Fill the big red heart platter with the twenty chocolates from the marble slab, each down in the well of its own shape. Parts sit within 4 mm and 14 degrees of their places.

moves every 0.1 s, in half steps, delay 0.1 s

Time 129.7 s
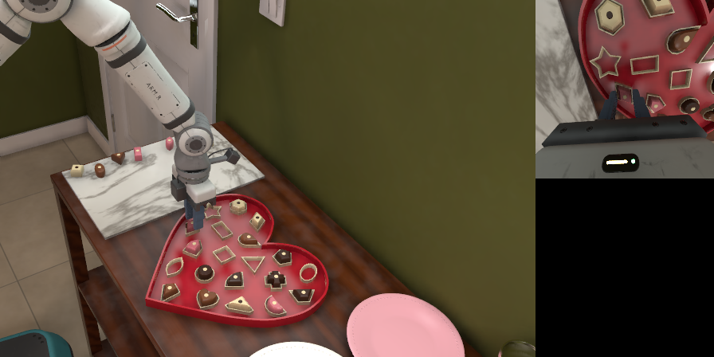C539 R475711474500600500555500417027e420578459

R460468559500466500500
R443480581500452500500
R428490603500440500500
R423496614500434500500
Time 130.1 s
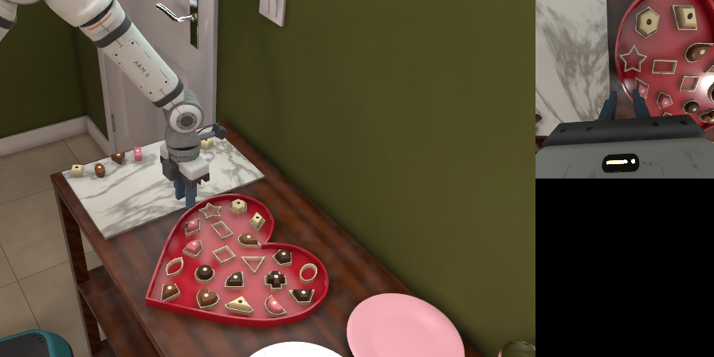C539 R468704484500600500571500430027e413573463

R419498619500430500500
R417500618499430502500
R417500618499430502500
R420502617500432500500
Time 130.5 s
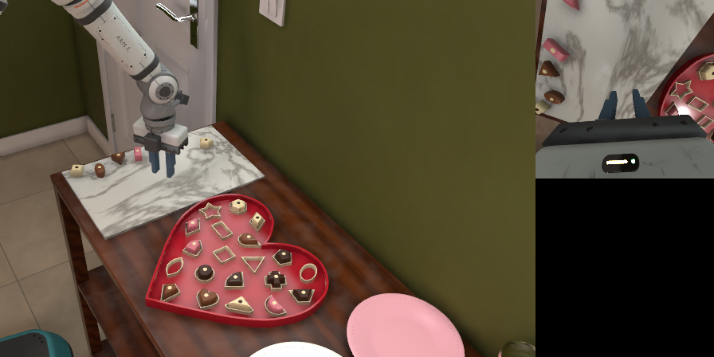C539 R452704507500600499595500470027e404571475

R426512609502436501500
R433522597502444501500
R452526570501458503500
R470520546500474500500
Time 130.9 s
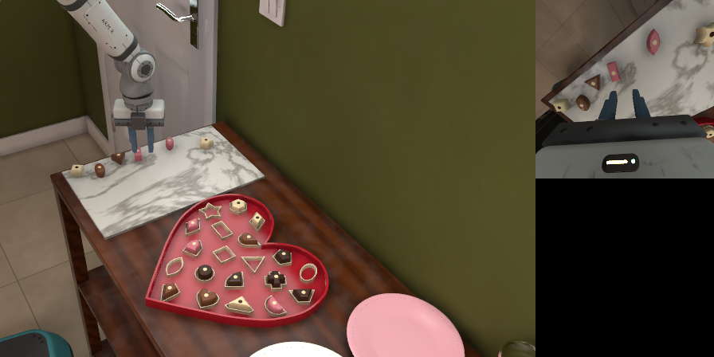C539 R437706528500600499599500514027e397573488

R488512521500488500500
hold
hold
R501500498502500501500
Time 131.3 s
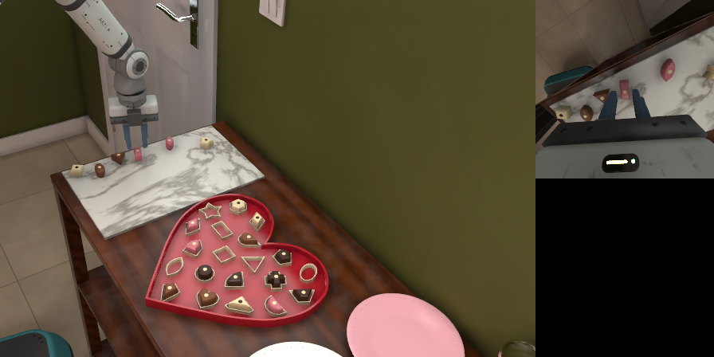C539 R433709535500600499597500526027e396576492

hold
hold
hold
R500512500
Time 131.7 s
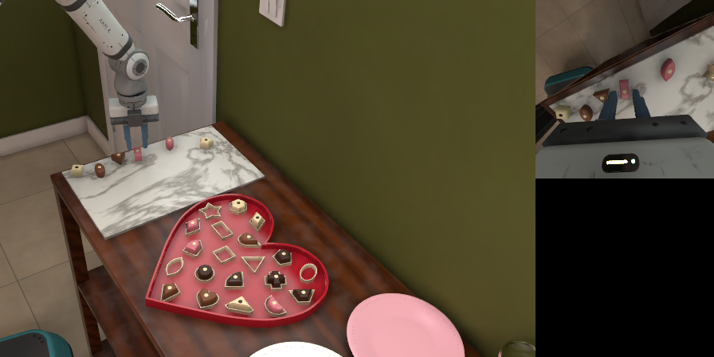C539 R433709534500600500597500526027e397576492

R499522502500502500500
R499528502
R500522500
R501514498
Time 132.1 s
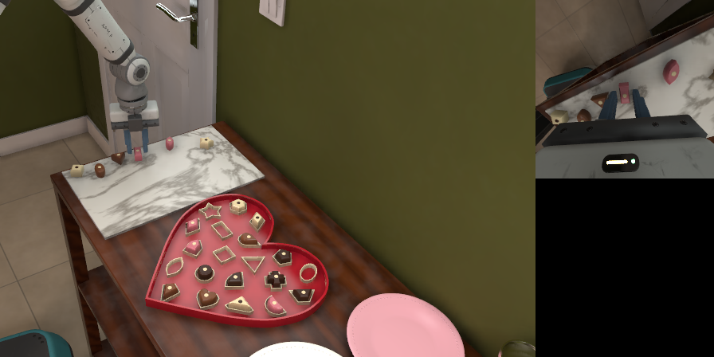C539 R433713535500600500597500525027e398578494

hold
hold
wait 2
R498498499500500500488
hold
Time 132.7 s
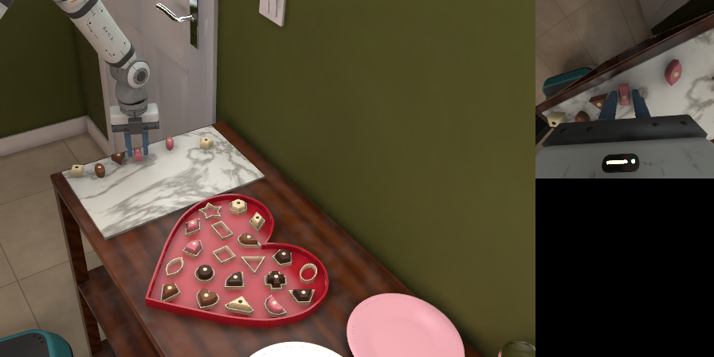C539 R433714535500600500597500525027e399579494

hold
hold
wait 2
R500484500
R503466499
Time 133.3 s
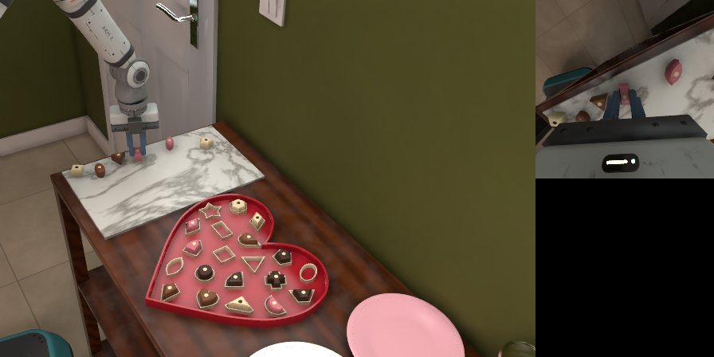C539 R433714534500600500597500525017e398579494

R511454490500498500500
R523456473500496500500
R545468450500492500500
R564480428500488500500
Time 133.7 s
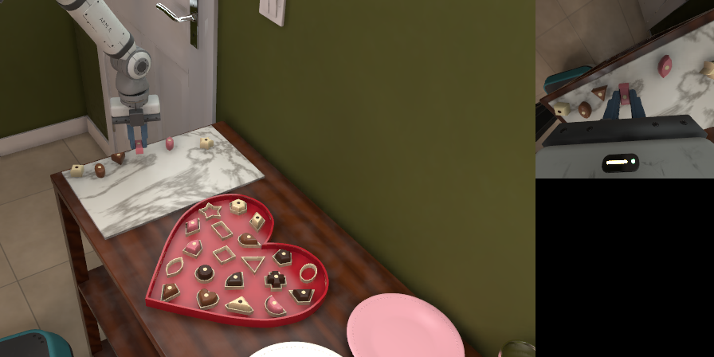C539 R435706532500600500596500527017e397574490

R581490410500484500500
R590496401498484499500
R593498398498484499500
R593500398498482499500
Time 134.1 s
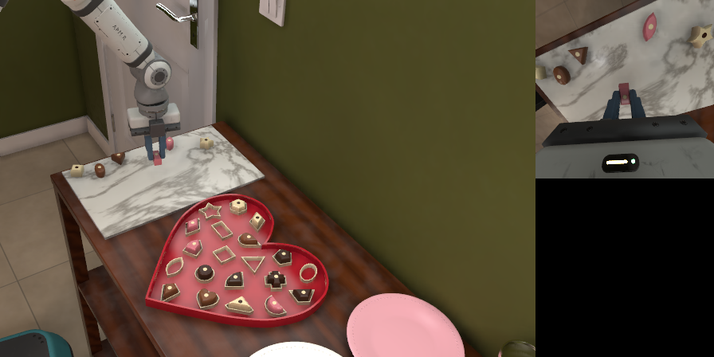C539 R450704516500600500593500536017e403573480

R593500398498482499500
R593500398498484499500
R593500398500484500500
R591502399500484500500
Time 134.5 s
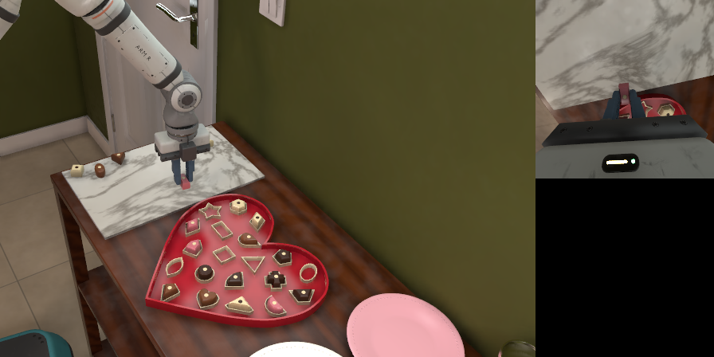C539 R469704496500600500588500547017e413575469

R586510405498484499500
R575520418499486497500
R554524439499490497500
R534520460498494499500
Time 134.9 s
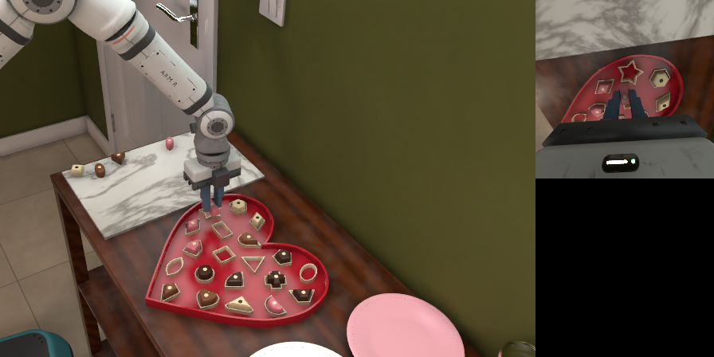C539 R486706477499600500583500556017e423581460

R516510483
hold
R502500501501500498500
hold
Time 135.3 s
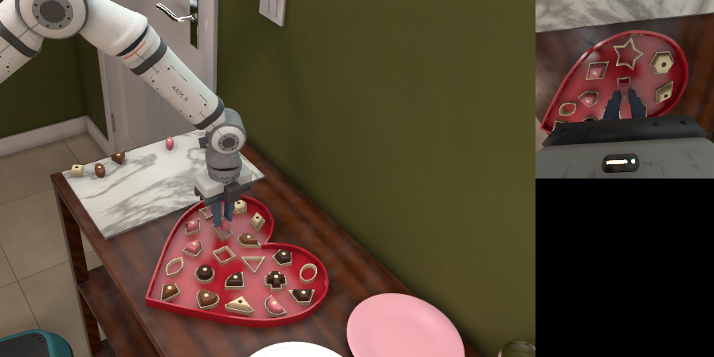C539 R491708472499600500581501558017e426584458

hold
R500512500
R498524499
R498528499
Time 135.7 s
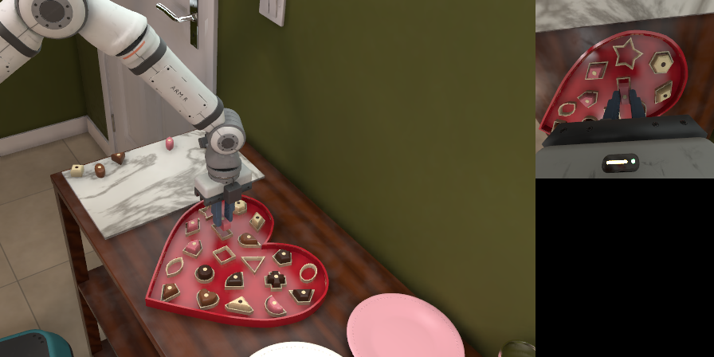C539 R491709472500600500581500558017e426584458

R500524500
hold
hold
R500500500
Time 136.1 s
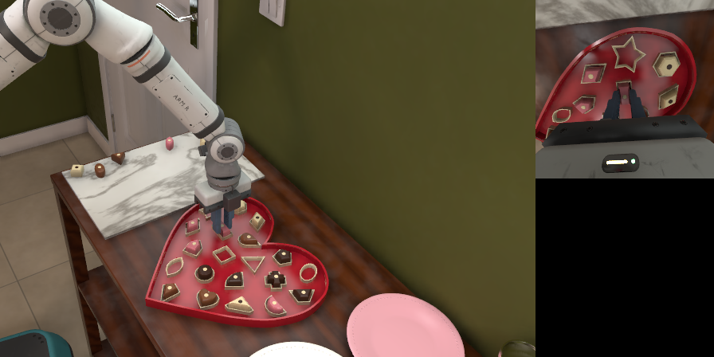C539 R491714472500600500581500558017e429587458

hold
hold
R500500500500500500507
hold
hold
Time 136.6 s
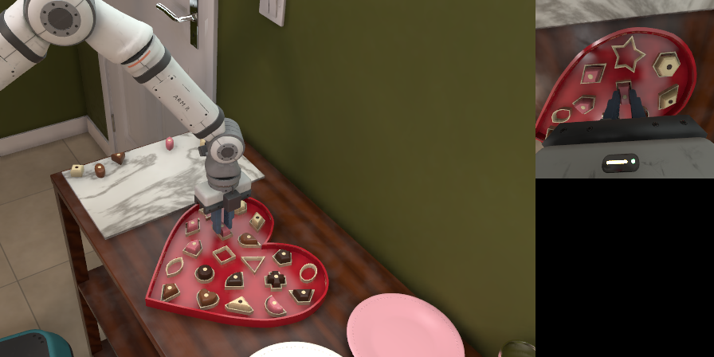C539 R491714472500600500581500558020e429587458

hold
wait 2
R498482499500500500511
R497464501
R485454509
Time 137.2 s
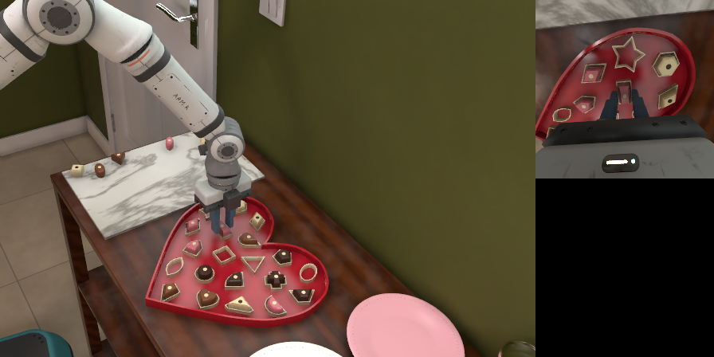C539 R491712472500600500581500558024e428587458

R467458518500502500500
R439468536500504500500
R413478550500508500500
R392490562500510500500
